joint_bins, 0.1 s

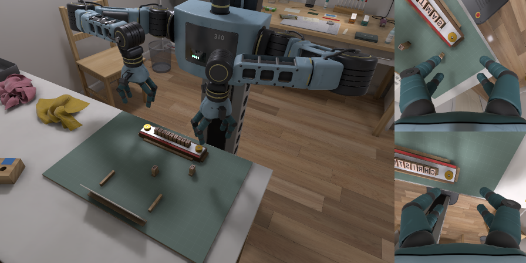R joints 99 56 -88 133 100 -93 154, 341 -155 141, 0 1 -100, 24 -97 -1, 68, tips 19 -42 131, 19 42 131, -19 42 131, -19 -42 131. L joints 109 50 -100 125 -77 87 -148, 376 144 141, 0 -1 -100, -75 66 -1, 68, tips 19 42 131, 19 -42 131, -19 -41 131, -19 42 131. Torso joints 621. Base. Camera 915 352 659, -67 -32 -66, -46 89 4

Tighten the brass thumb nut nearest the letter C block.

129 130 129 127 130 126 126 158 128 128 128 128 128 128 128 128 128 128 128 128 129 129 129 128 129 130 127 158 128 128 128 128 128 128 128 128 128 128 128 128 128 128 128 128
